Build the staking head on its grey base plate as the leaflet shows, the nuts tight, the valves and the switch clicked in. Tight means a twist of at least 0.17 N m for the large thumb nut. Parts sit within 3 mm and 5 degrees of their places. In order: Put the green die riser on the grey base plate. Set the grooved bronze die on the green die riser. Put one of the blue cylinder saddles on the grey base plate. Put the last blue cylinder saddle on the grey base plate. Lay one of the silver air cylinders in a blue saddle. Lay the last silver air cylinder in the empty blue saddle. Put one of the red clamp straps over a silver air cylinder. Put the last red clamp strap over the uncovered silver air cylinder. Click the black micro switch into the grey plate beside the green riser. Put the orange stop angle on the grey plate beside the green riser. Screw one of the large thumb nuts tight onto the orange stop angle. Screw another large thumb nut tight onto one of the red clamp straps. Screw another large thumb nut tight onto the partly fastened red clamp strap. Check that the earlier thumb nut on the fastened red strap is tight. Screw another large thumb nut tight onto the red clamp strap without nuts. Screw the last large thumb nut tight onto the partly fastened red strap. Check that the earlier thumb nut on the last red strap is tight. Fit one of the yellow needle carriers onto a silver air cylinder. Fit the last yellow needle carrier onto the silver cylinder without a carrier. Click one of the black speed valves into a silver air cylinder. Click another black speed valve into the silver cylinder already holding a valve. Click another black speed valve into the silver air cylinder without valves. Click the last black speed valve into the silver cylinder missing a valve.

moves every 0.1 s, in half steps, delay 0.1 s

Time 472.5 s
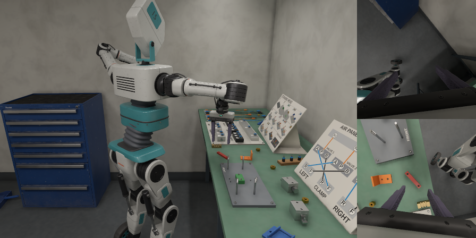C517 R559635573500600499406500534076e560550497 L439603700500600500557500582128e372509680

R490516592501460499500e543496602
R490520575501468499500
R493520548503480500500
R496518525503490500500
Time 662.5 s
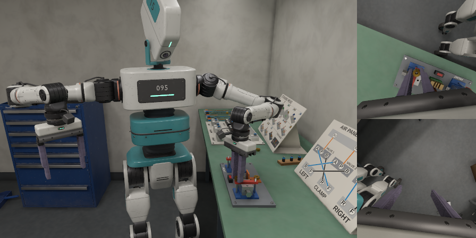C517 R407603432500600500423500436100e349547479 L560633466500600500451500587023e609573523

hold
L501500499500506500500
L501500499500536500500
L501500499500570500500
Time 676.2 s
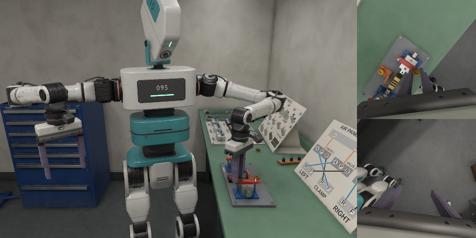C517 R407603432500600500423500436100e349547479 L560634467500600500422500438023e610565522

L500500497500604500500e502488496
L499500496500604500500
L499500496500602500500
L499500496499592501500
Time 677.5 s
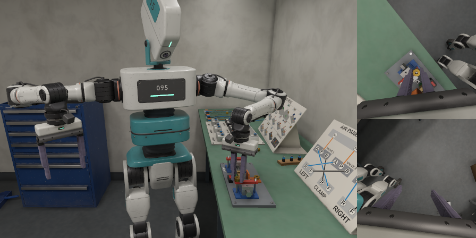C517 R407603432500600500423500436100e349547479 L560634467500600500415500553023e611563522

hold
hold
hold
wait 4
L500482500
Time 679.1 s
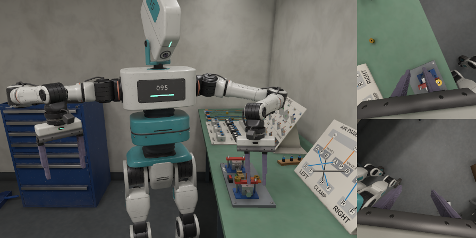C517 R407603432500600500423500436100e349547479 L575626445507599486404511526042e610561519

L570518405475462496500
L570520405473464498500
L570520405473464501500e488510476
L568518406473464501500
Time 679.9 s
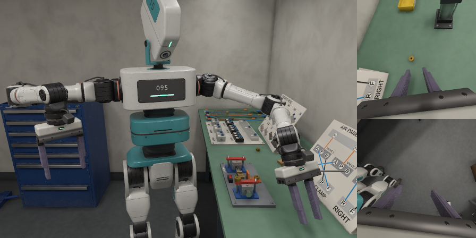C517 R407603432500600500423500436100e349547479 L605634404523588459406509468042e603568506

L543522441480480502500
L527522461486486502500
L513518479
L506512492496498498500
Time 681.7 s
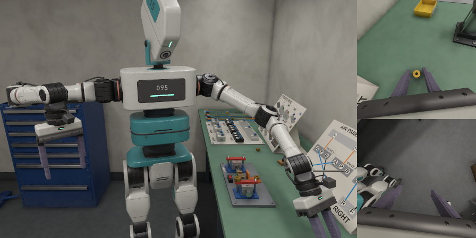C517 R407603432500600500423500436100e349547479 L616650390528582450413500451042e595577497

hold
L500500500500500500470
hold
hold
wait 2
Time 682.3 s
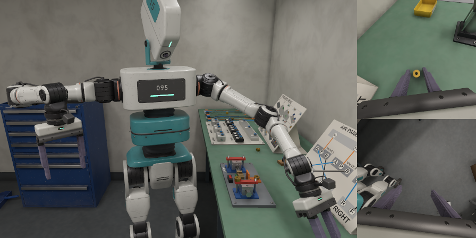C517 R407603432500600500423500436100e349547479 L616650390528582450413500451038e595577497

hold
L500498500
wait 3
L500480503498496504500
L497462508497488511500
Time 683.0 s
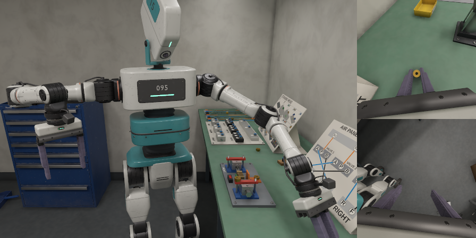C517 R407603432500600500423500436100e349547479 L616650390528582450413500451023e595577497

L486456524492464529500
L477462540487440548500
L474472549485430558500
L474482552487426562500
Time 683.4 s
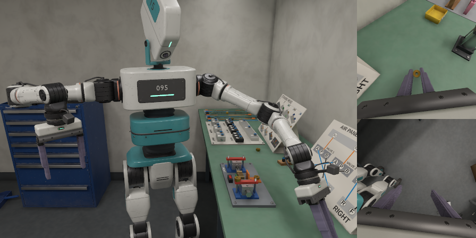C517 R407604432500600500423500436100e349547479 L613642395524584451430480431023e599574503

L473488553489422562500
L473488553494422561500
L471488551495422559500
L471488551497420558500
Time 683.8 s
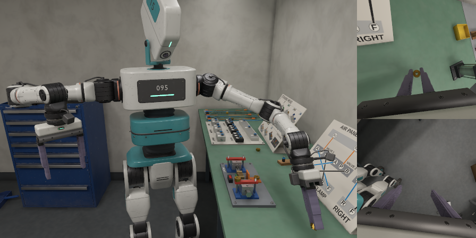C517 R407603432500600500423500436100e349547479 L607638407511588454495454411023e604575513

L474488552501418557500
L474486552505420558500
L473486550507420557500
L471486551508418555500
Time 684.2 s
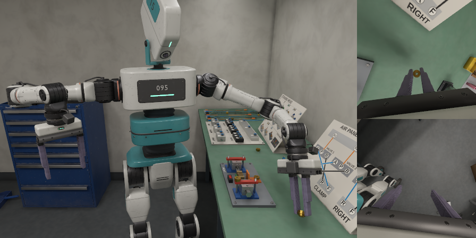C517 R407603432500600500423500436100e349547479 L601635418499590457564468430023e608575522

L471488551511418556500
L473488550515418554500
L473486550519418553500
L473486553521418552500
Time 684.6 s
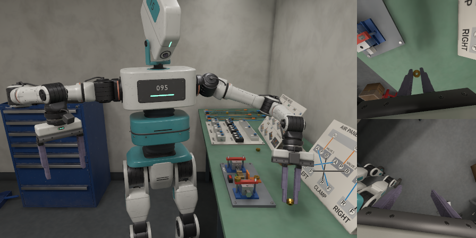C517 R407603432500600500423500436100e349547479 L595632430487591460598507483023e610573531

L473486553524418552500
L473486550527420552500
L473486550528420550500
L473484550531420548500
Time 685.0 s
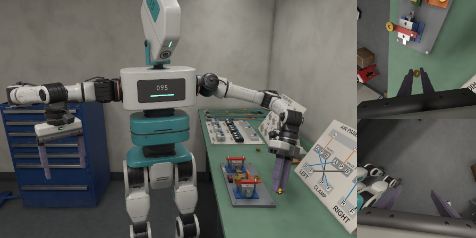C517 R407603432500600500423500436100e349547479 L589629441475590464579541545023e612568540

L473484553534420548500
L473484553537422548500
L474486552541424547500
L473486550542424545500
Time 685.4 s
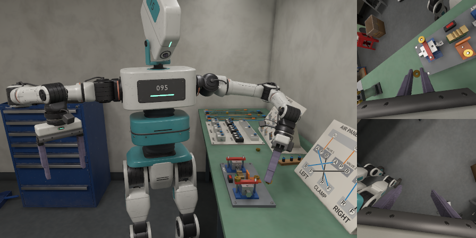C517 R407603432500600500423500436100e349547479 L583626453463587467520542588023e613559549

L476492547542430542500
L479498542538440535500
L483506529529458525500
L490510518516476515500
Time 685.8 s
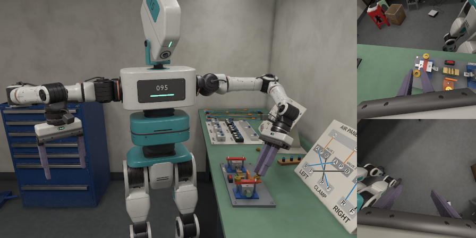C517 R407603432500600500423500436100e349547479 L578624463453583471462510592023e613549555

L497508508507490507500
hold
L500500500500500500500
hold
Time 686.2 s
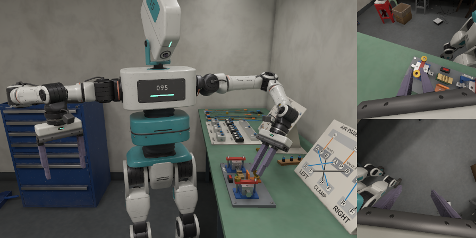C517 R407603432500600500423500436100e349547479 L576625465450582472451500587023e613548556

hold
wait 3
L501512501
L501524501
L501526501
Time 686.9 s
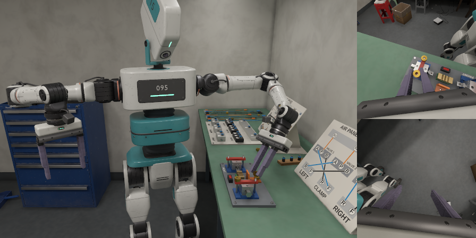C517 R407603432500600500423500436100e349547479 L576627465450582472452500587023e613548556

L501518501
L500508500
hold
hold
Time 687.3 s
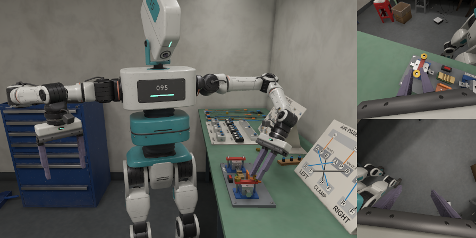C517 R407603432500600500423500436100e349547479 L576630465450582472451500587023e613550555

hold
L500504500
L501506499
hold
L501504499
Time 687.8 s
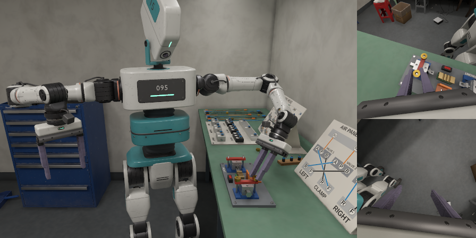C517 R407603432500600500423500436100e349547479 L576631466450582472452500587023e613550555

hold
hold
L501504499500500500513
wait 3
L500502500
hold
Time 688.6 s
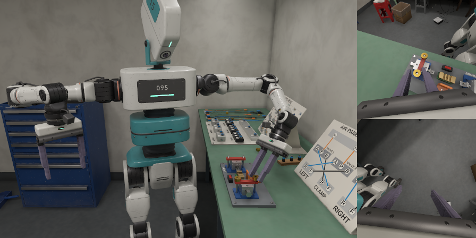C517 R407604432500600500423500436100e349547479 L577631465450582472452500587036e613551555

L499500501504500493500
L500500503510500482500
L501500501515500472500
L503504503520500465500
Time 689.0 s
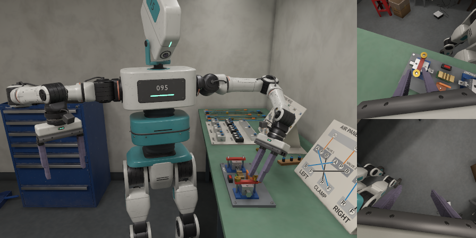C517 R407603432500600500423500436100e349547479 L577631466457587476452500588036e613552554

L504506502523500460500
L506504500524500458500
L506504500521498461500
L506504503520492465500
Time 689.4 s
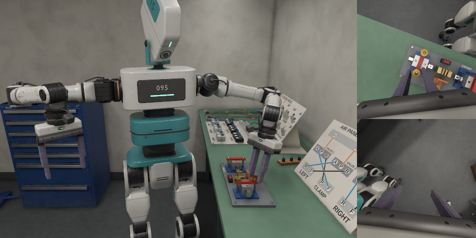C517 R407603432500600500423500436100e349547479 L577632466485599492451500587036e613565544

L503502503515486475500
L503500500507480488500
L501500501503484497478
L501500501500492500500
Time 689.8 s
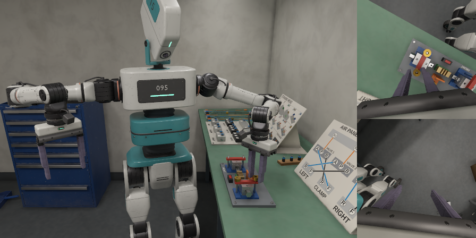C517 R407604432500600500424500436100e349547479 L578632466500600500442500581036e610572534

L500502500
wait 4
L500504500
hold
hold
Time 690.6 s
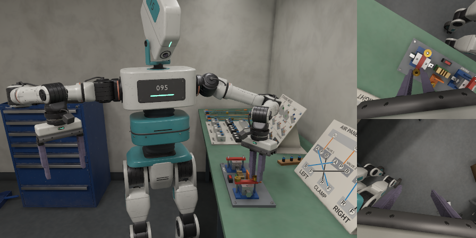C517 R407603432500600500423500436100e349547479 L578632466500600500440500580024e610573534

L500504500501536501500
L500504500501572501500
L500504500500592500500
L500504500500604500500
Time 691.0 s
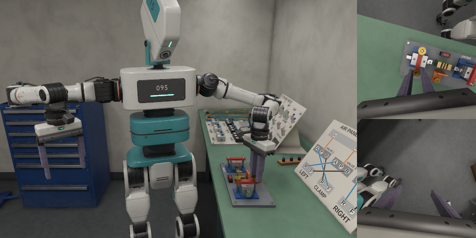C517 R407603432500600500423500436100e349547479 L578632466500600500471500596024e611572534

L500504500500610500500
L500504500500612500500
L500504500501612501500
L500504500501612501500
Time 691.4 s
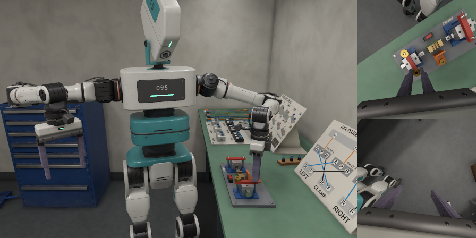C517 R407603432500600500423500436100e349547479 L578632466500600500550500586024e611571534

L500504500500612500500
L500506500500610500500
L500506500500610500500
L500506500500612500500
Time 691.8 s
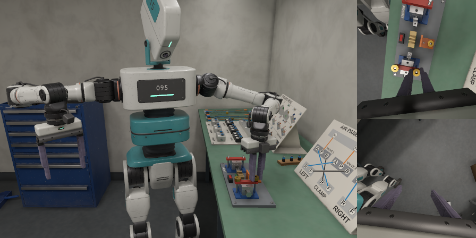C517 R407603432500600500423500436100e349547479 L578632466500600500598500521024e611570533

L500506500500612500500
L500506500500612500500
L500506500500610500500
L500506500500610500500
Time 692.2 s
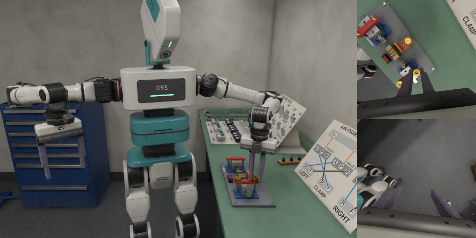C517 R407603432500600500423500436100e349547479 L578632466500600500581500442024e612569533

L500506500500612500500
L500506500500612500500
L501506499500612500500e503490500
L501506499500612500500
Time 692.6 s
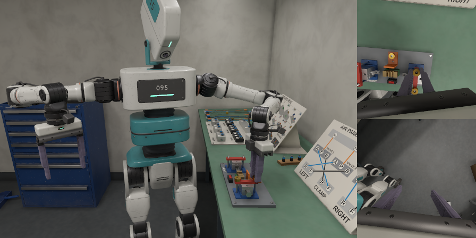C517 R407603432500600500423500436100e349547479 L578632466500600500511500401024e612568533

L501506499500610500500
L501506499500610500500
L501506499500612500500
L501506499500612500500
